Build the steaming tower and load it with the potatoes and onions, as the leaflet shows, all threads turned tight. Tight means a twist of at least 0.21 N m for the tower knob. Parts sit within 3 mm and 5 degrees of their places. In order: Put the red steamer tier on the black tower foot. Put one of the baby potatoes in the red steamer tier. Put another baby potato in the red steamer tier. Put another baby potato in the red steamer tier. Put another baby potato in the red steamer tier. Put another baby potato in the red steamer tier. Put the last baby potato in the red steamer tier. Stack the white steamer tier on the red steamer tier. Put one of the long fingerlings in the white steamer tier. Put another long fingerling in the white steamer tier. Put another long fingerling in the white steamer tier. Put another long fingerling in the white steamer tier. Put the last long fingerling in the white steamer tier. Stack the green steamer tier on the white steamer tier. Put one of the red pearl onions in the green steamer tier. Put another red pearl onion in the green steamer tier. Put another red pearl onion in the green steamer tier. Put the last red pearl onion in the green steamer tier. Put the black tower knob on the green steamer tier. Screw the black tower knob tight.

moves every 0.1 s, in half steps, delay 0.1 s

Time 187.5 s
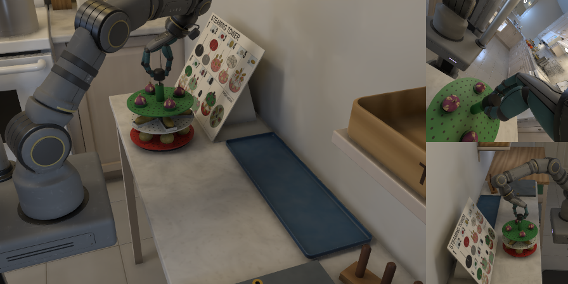C532 R462608515500600500400500491024t513520604i517556605m504556605e444559456

R502516499
R502516499
R503516501t500517496i500489497m500497500
hold
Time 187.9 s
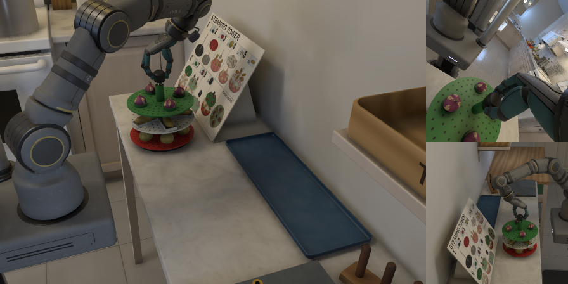C532 R462609514500600500400500491024t513519604i517555605m504555604e444559456

R503514501500504500500
R501502497500528500500t502516496m500495498
R501498496500560500500
R501498497500596500500
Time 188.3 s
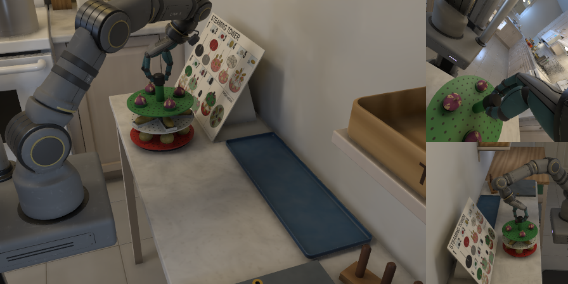C532 R462611515500600500400500495024t510521604i518557605m503557606e444559455

R501498497500620500500t505515496i499487496
R501498497500636500500
R501500497500640500500
R501500497502642499500
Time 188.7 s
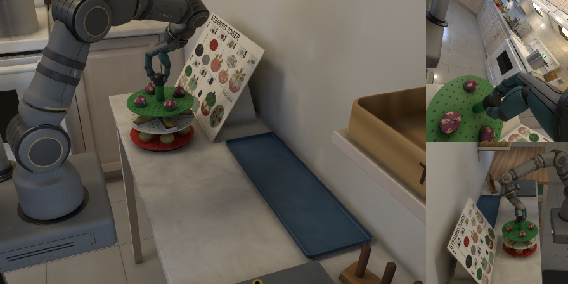C532 R462611515500600499417500555023t511521604i518556605m503556605e436550445

R501500497502640499500
R501500497500636500500
R501500497500632500500t505515496
R501500497500622500500
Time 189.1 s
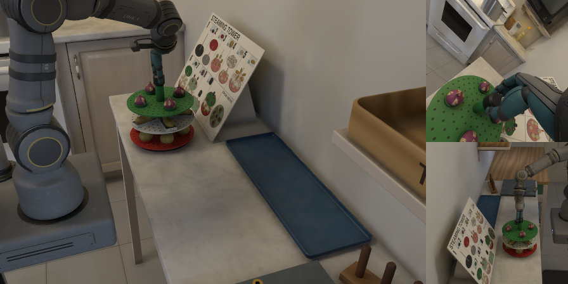C532 R462611515500600500485500599023t511521604i518557605m503556605e419543433

R501500497499612498500
R499500498500604500500
R499500498499602498500
R499500498499602498500
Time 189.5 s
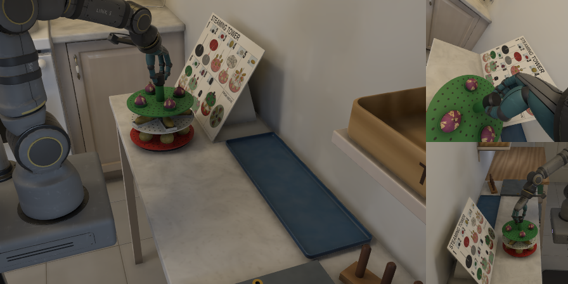C532 R462611515499600499551501586023t513521604i518557605m503556605e410542429

R499500498499608498500
R501500497499620498500
R502500499501632497500
R502498499501638497500
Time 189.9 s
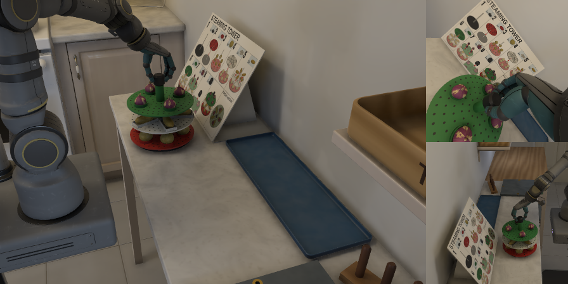C532 R462611515498600499592502538023t513521604i518557605m503556605e412543432

R502498499501640496500
R502498499499640498500
R502500499497642499500
R504500499498642501500
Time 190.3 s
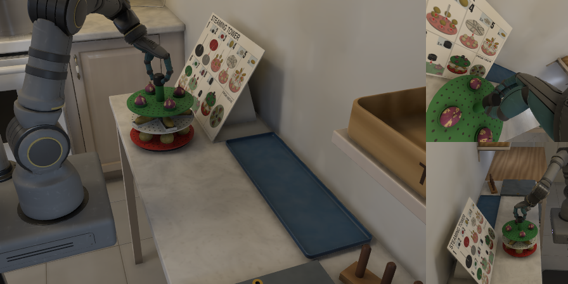C532 R462611515499600501591501459023t513520604i518557605m503556605e430548446

R504500499496630499500e527562588
R503500497497606499500e506546567
R501500497497580499500e490532549
R501498497500560500500e478520536
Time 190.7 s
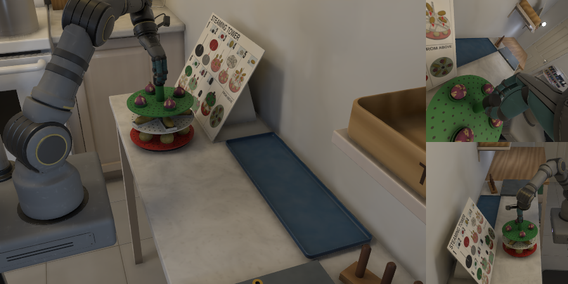C532 R462612515500600500536500407023t512520604i518556605m503556605e436558462

R502498499500536500500
Rt505516496i500488497
hold
hold
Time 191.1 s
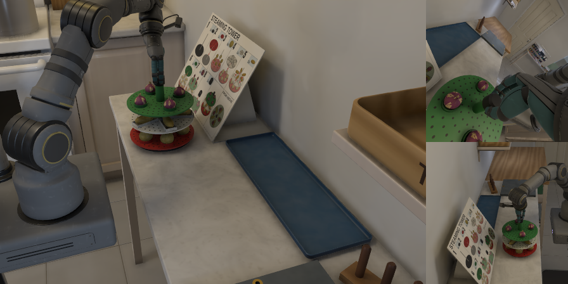C532 R462611515500600500510500401023t512520604i518556605m503555605e433561466

R502498499500502500500t504515497i499489497e493498504
Rt502507499i499495499m500498499e489498505
R502496499501496502500t500499500i499500500m500501500
R501496497501486502500i500501500m500501500
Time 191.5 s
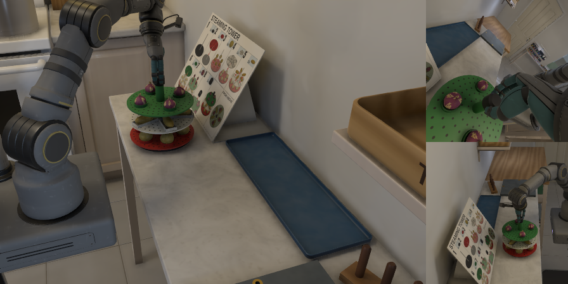C532 R462611515500600500509500400024t512520604i518556606m503556605e432561467

R499496498500470500500t500498500i500501500m500502500
R499498498500454500500t500498500i500502500m500502500
R499498498500422500500t500497500i500503500m500503500
R501498497502392499500
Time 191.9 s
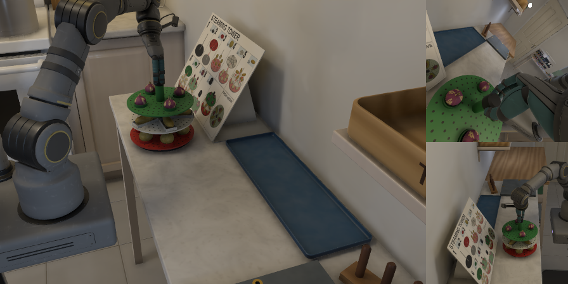C532 R462611515500600500524500403028t512517604i518559606m503558605e430558465

R501498497502370499500t500499500
R501498497500362500500t500501500i500502500m500502500
R503498497500362500500
R501498497500362500500m500502500
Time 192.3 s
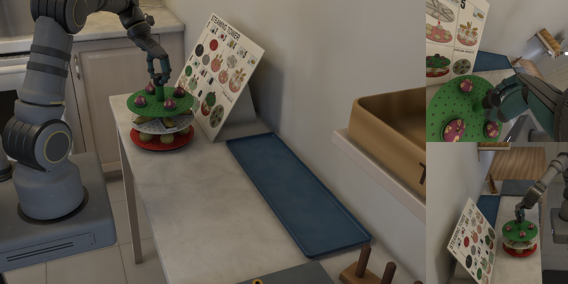C532 R462611515500600500581500441033t512516604i518561606m503560605e424549452

R501498497500362500500
R501500497500362500500
R501500497500372500500
R502500499503382501500
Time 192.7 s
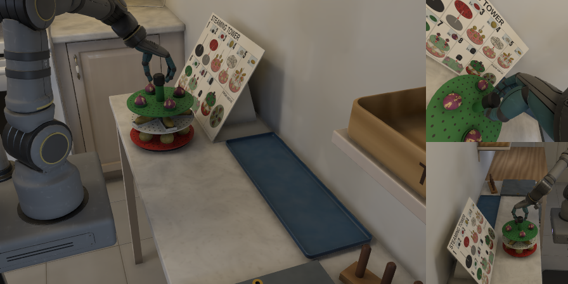C532 R462611515499600499598501520033t512517604i518563606m503562605e415543435

R504498501503392501500
R504498501502398499500i499499499
R504496501502400499500
R504498499502400499500
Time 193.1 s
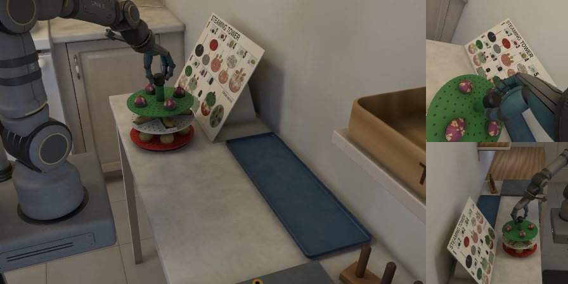C532 R462611515499600499564501577033t512517604i518563606m503562605e412542427

R504498501502394499500
R503498501502388499500
R501498504502378499500i501499500
R501498502503370501500
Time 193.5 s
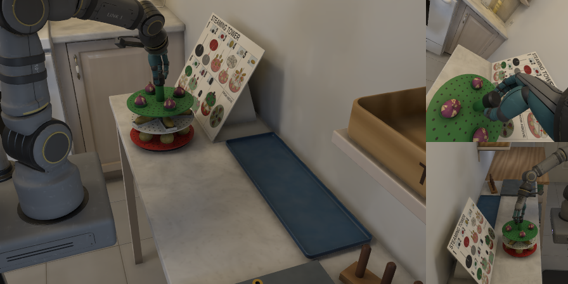C532 R462611514500600499508501600033t512517604i517563605m503562605e416542430

R501498502503362501500
R502498499503360501500
R500500500503360501500e568552596
R499500498501364502500
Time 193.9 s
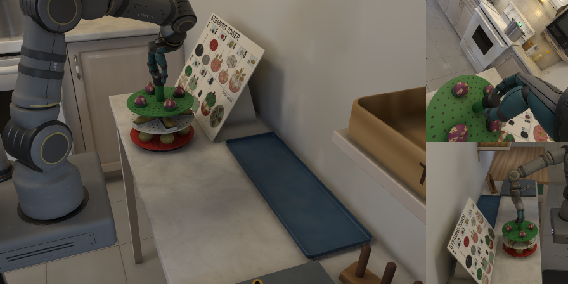C532 R462611515500600500434500575033t512517604i518562605m503562605e427547444

R499502498500376500500
R499500498500396500500
R501498497500432500500
hold
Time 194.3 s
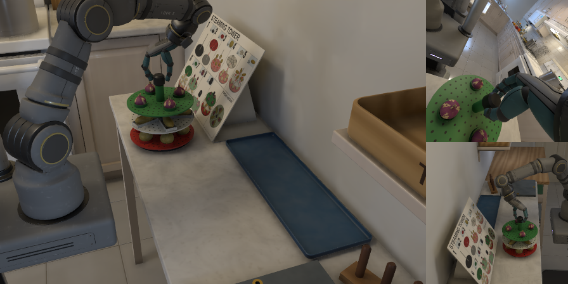C532 R462611515500600500400500510033t512517604i518562605m503562605e436556458

R501498497
hold
hold
hold
hold
